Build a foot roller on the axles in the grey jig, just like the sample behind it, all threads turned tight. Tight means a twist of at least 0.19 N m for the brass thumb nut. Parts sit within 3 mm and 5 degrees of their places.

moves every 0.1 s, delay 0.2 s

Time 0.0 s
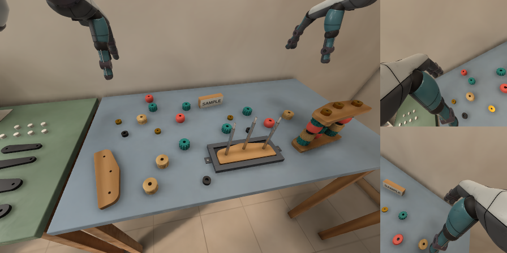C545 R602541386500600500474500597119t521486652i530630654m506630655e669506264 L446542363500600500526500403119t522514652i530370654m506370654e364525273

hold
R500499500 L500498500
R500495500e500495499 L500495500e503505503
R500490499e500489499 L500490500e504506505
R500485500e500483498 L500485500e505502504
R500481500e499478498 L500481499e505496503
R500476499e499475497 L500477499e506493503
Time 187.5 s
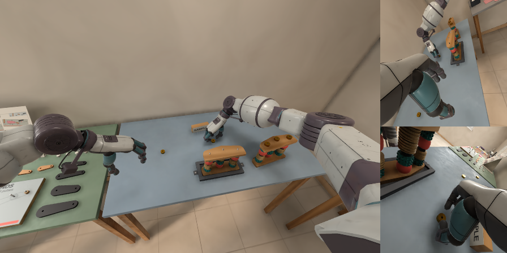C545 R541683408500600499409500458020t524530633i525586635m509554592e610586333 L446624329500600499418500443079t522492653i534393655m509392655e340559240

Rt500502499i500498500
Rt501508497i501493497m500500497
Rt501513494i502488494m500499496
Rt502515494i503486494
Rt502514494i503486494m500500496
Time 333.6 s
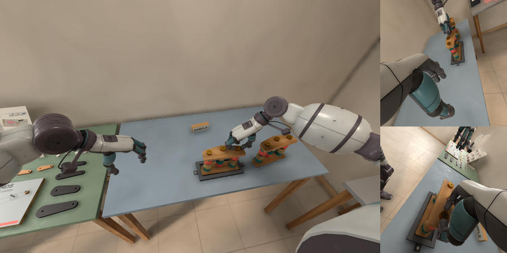C545 R561644362500600500402500482014t524534633i526583635m508554593e657583285 L446623329500600499418500443079t522492653i534393655m509392655e339558240

R499501500499494499500t499500500i500497500m500500501
R501501499499524499500t500504499i500495499m500500499
R502501499499546499500t501512496i502489495m500499496
R503500500500552500500t503515494i503487493
R502500500501550501500t503512496i502490495m500500496e534456467
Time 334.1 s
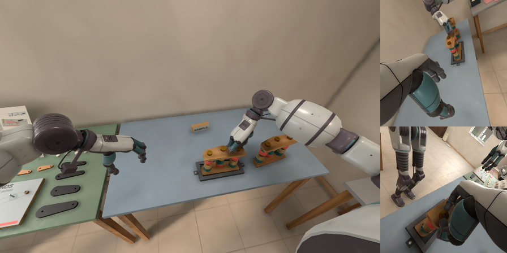C545 R561646361500600500413500451010t523536633i526578635m508554593e650591292 L446624329500600499418500443079t522492653i534393655m509392655e340558239

R501500500501544501500i502489496m500500496
R501500499501536501500t502510497i501490496m500500496
R501500499501532501500t502509497i501491497m500500496
R501500499501531501500t502507497i501492497m500500496
R500500498501530501500t502506498i501494498m500500496
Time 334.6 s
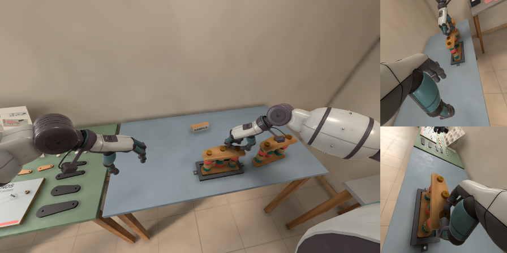C545 R561646362501600498405502532007t524538632i527578635m508554586e664572279 L446624329500600499418500443079t522492653i534393655m509392655e340558240

R500500498501530501500t502504498i501495498m500500496
R500500498501530500500m500501497
R500500499501530500500t501503499i500496498
R500500499501535500500m500502499e495534490
R500500498501540500500
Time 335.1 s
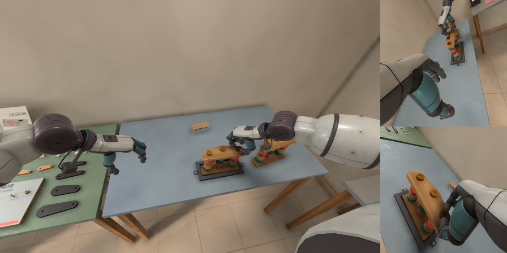C545 R562646362500600498436501577009t524537632i526578635m508554580e667564275 L446624329500600499418500443079t522492653i534393655m509392655e339558240

R500500498501544499500
R500500498501548499500
R499500499501547499500i500497499
R499499499500530498500t500501500i500499500
R499498499500508498500t500499500i500501500
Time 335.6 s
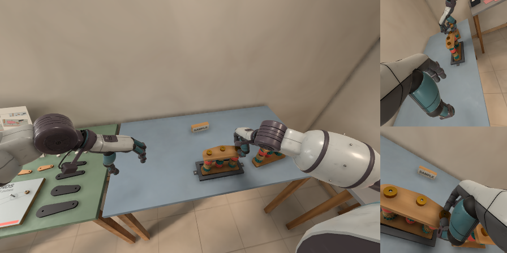C545 R562646361498600499505501600010t524537633i526578635m508556579e659592271 L446624329500600499418500443079t522492653i534393655m509392655e339558240

R500498500500482498500e517471500
R500497501500461499500i500501500
R500496501500454500500t500499500i500501500
R500497501500456501500t500497500i500503500
R499498502500458501500t500498500
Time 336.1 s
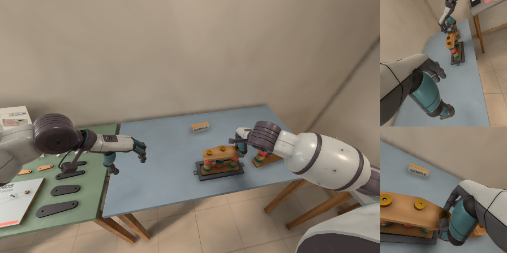C545 R562645361501600499503501600012t524536633i526580635m508556579e659592272 L446624329500600499418500443079t522492653i534393655m509392655e340558240

R499498502500462502500
R499499502500467502500m500499506
R500500501500470501500m500498509
R500500501499471501500m500498509
R500499502499470501500t501500501m500500507
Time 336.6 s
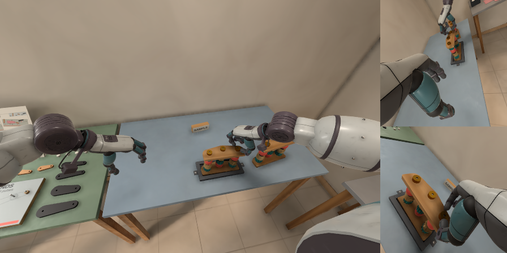C545 R562644362501600500436501577015t523534633i526582635m508555580e668564275 L446624329500600499418500443079t522492653i534393655m509392655e340558240

R499500502499469501500m500501505
R499500501499468501500i499501500
R498500500499466501500m500500502
R498500500500460500500
R498502500500453500500t500501500i500499500
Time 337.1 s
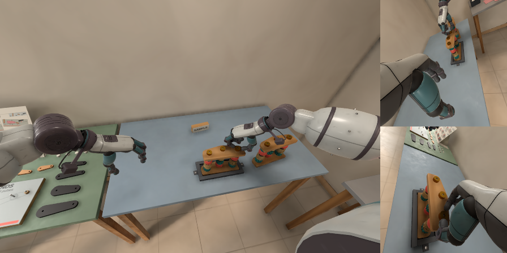C545 R561644362500600500405501531015t524534633i526583635m508555592e665570279 L446624329500600499418500443079t522492653i534393655m509392655e340558240

R498503499499448499500t500505500i501495500
R497504499499446499500
R497502500499463499500t500503499i500497499
R498502501498488499500t501508496i501493496m500500497
R500501500499518499500t501514494i502488494m500499496
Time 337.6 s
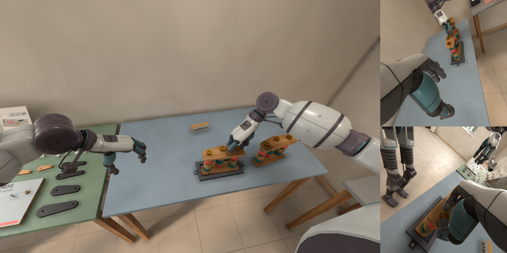C545 R561645362499600501414500449010t524537634i526580635m508554593e650590292 L446624329500600499418500443079t522492653i534393655m509392655e339558240

R502501499499543499500t501514494
R502500499500552499500t501514494i502488495m500500496
R502500499500551500500t502513495i502489496m500500496e534458467
R501500500501545501500t502511496i502490496m500500496
R501501500501538501500t502509496i502491496m500500496
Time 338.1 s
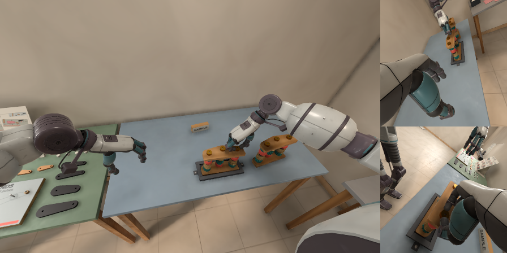C545 R561646362502600499400501493007t524539632i526579634m509554587e659580283 L446624329500600499418500443079t522492653i534393655m509392655e339558240

R501501499501533501500t501508497i501492497m500500496
R501501499501531501500t501506498i501494498m500500496
R500501499501530501500t501505498i500495498m500501497e508484490
R500501499501530500500m500501498e504501489
R501501499500530500500t501504498i500496498m500501498
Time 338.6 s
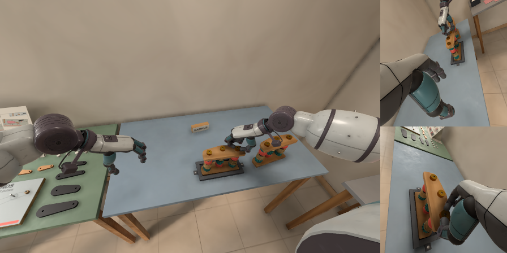C545 R562646362500600499414501551007t524539633i526579634m509554582e666567277 L446624329500600499418500443079t522492653i534393655m509392655e340559240

R501501499500531500500m500501498
R500501499501537500500e493540487
R501500499501543499500t501505498i501495498
R501500499501548499500t502506498i501494498
R501500499501551499500t501507498
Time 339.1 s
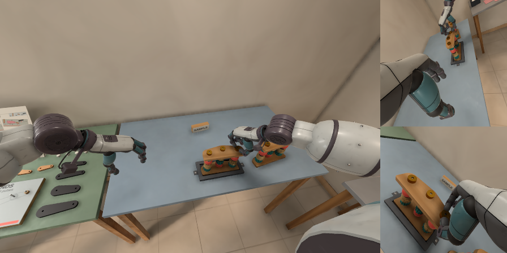C545 R562646362499600499456501590009t524538632i526579634m509555578e666574271 L446624329500600499418500443079t522492653i534393655m509392655e340558240

R500500499501546499500i501493498
R500500499500527498500
R500500500500510498500i501494498
Rt501506498
Ri501495498
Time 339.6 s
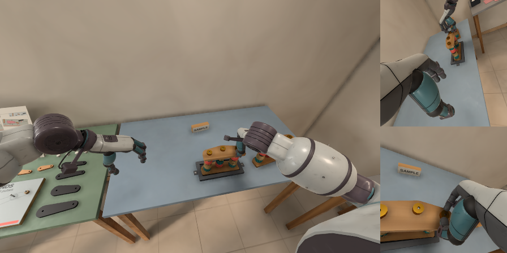C545 R562646361499600500530500595008t524538632i526578634m509556578e650608270 L446624329500600499418500443079t522492653i534393655m509392655e340558240

Rt501505499i500496499
Rt501504499
Rt500502499i500498499
R501500499500499500500t500500499i501500500
R501498500500484500500t500499500i500501500
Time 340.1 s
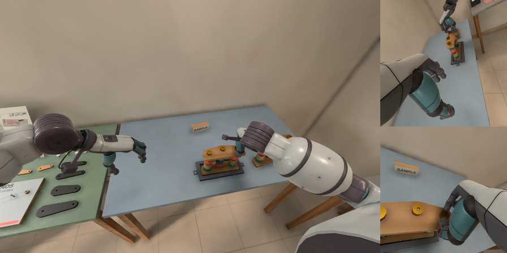C545 R562646361500600500532500595009t524538633i526578635m509556578e648609271 L446624329500600499418500443079t522492653i534393655m509392655e340558240

R500497501500464500500e538443494
R500496501500453501500t500499500i500501499
R500497501500452501500t500498500i500502499
R499497502500454502500t500497500
R498498502499460502500t500498500i500502500
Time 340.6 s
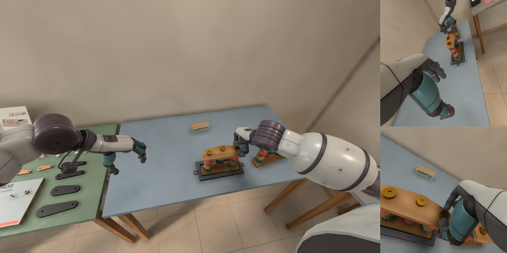C545 R562645361501600500490501599011t524537633i526580635m509556578e660590270 L446624329500600499418500443079t522492653i534393655m509392655e339558240

R498498502499466502500
R499499502500469502500m500499505
R500499501500470502500t500499501i499500501m500499507
R500499501500469501500m500501509
R499499501499469501500m500500508
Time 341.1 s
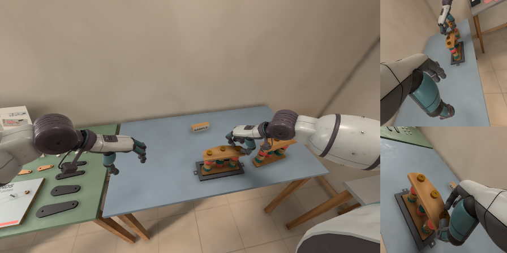C545 R562644362501600500428501569014t524534633i526583634m509555579e667565274 L446624329500600499418500443079t522492653i534393655m509392655e340558240

R498500501499468501500m500500507
R498500501499465501500m500499505
R498501501499459500500
R498501500500453500500t500502500i500498500
R497503500499447500500t500503500
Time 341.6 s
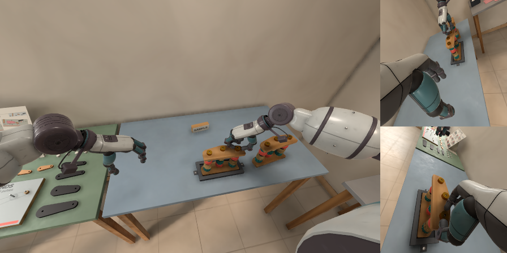C545 R561644362500600500401500517015t524533634i526583635m509554591e663575279 L446624329500600499418500443079t522492653i534393655m509392655e340558240

R497503500499447499500t501505498i501496498m500500499
R497502500499466499500t500500499i500499500m500500501
R499501500499491499500t500501499i500498499m500500501
R501501500499521499500t500507497i501493497m500500498
R501500500500544499500t501514495i502486494m500499496
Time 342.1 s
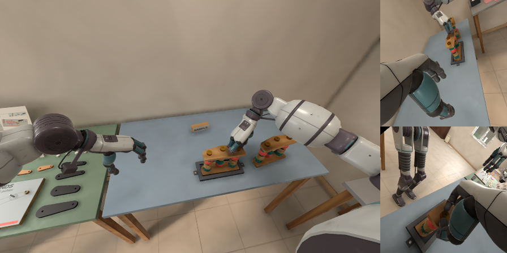C545 R561646361499600500420500439011t525536633i526580634m509554592e647592294 L446624329500600499418500443079t522492653i534393655m509392655e340558240

R502500500500552500500t502515494i503486494
R502499500501551501500t502514495m500500496
R502500500501545501500t502513496i502487495m500500496
R501500499501538501500t502511496i501488495m500500496
R501500499501533501500t502509497i501489496m500500496
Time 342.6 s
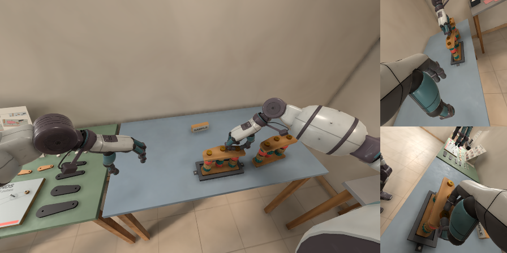C545 R561646362501600499400501503008t524538632i527578634m509553589e659582282 L446624329500600499418500443079t522492653i534393655m509392655e339558240

R501500499501531501500t502507498i502492497m500500496
R501500499501531501500t501505498i501493497m500500496
R501501498501531500500t501504498i501494497m500500497
R500501498501530500500t501503499i501495498m500501497
R500501499501532500500i501496498
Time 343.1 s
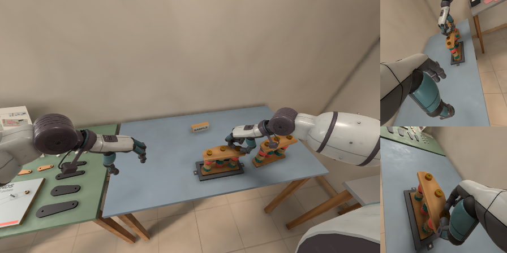C545 R562646362500600499421501562008t524538633i527578635m509554582e667567275 L446624329500600499418500443079t522492653i534393655m509392655e340558240

R501501499501537500500m500502498
R501500498501542500500
R501500498501546500500i501495498
R500500499501549499500t501504499i501494498
R500500499500544499500t500503499i500496499
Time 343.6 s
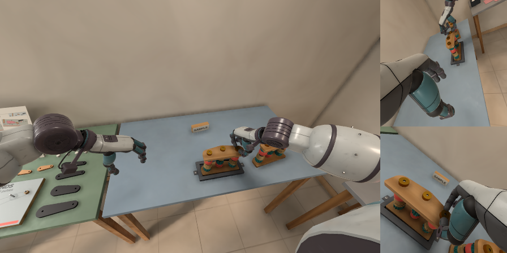C545 R562646361499600499474501597009t525537632i527579635m509556578e664580270 L446624329500600499418500443079t522492653i534393655m509392655e340558240

R499499499500526498500t500501500i500499500
R499498499500503498500t499500500i500501500
R500497500501477499500t500499500e523464497
R501497501500459499500i500501499
R501496501500453500500t501498500i500501500
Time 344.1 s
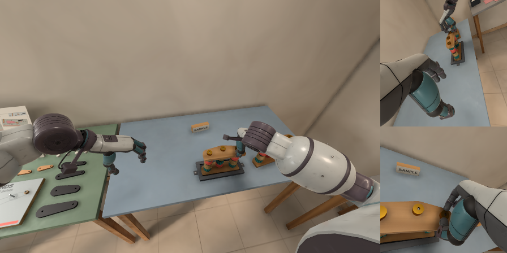C545 R562645361499600499529501596011t524537633i526579635m509556578e651606271 L446624329500600499418500443079t522492653i534393655m509392655e340558240

R499497501500455501500t500497500i499502500
R498498501500458502500i500502500
R499499502499463502500
R500499502499467502500m500499502
R500499502500469502500m500499507
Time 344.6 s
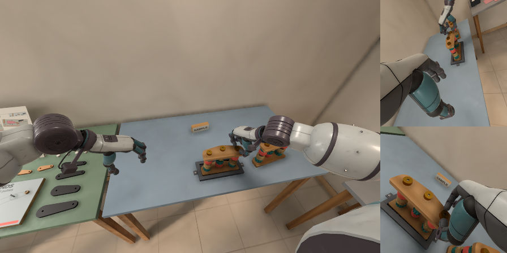C545 R562645361502600500453501588015t525534633i526582635m509556578e666572272 L446624329500600499418500443079t522492653i534393655m509392655e339558240

R500499502500470502500i499500500m500498509
R499499501499470501500m500499509
R498500501499469501500m500500507
R498500501499468501500i500501501m500501505
R498500500500463500500
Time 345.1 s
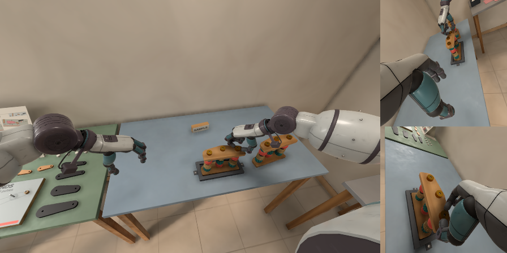C545 R562644362501600500412501548014t524534633i526582635m509554587e666566277 L446624329500600499418500443079t522492653i534393655m509392655e339558240

R498501500500457500500m500500502
R498502500499451500500t500502501i500497500
R497503500499446500500t500501500i500499499
R497503500499452499500t500505499i501494498m500500498
R497502500499472499500t499501500i500498500m500500501
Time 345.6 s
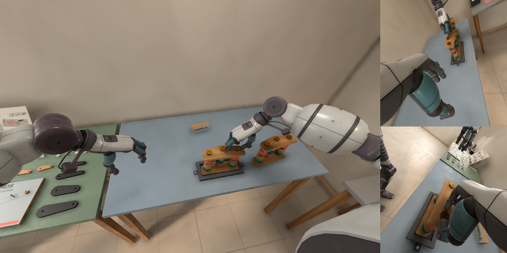C545 R561645362500600501402500478014t524534633i526583636m509554593e656585286 L446624329500600499418500443079t522492653i534393655m509392655e339558240

R499501500499499499500i500499500m500500501
R501501500499529499500t500506498i501495498m500500499
R502500499499548499500t501513495i502489495m500499496
R502499499500553500500t502515494i502487494
R502499500501550501500i502487495m500500496e533456468
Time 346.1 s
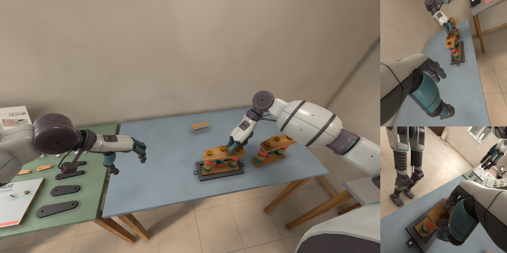C545 R561646362500600500411500454011t524536633i526579634m509554593e650591291 L446624329500600499418500443079t522492653i534393655m509392655e340558240

R501499500501542501500t502512495i502488495m500500496
R501499500501535501500t502511496i502489495m500500496
R501500500501533501500t502509497i502491496m500500496
R501499500501532501500t501507498i501492497m500500496
R500499499501531501500t501505498i501494498m500500496
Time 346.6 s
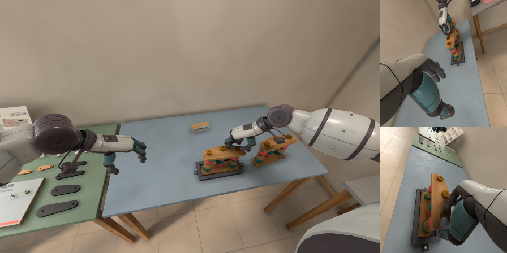C545 R562646362501600499406502534007t524538632i526578635m509554586e664572278 L446624329500600499418500443079t522492653i534393655m509392655e340558240

R500500499501530500500t501504498i501495498m500500496
R500500499501530500500t501503498m500501497
R500500499501533500500t501503499i500496499
R500500499501539500500i500497499m500502499
R501500499501543500500
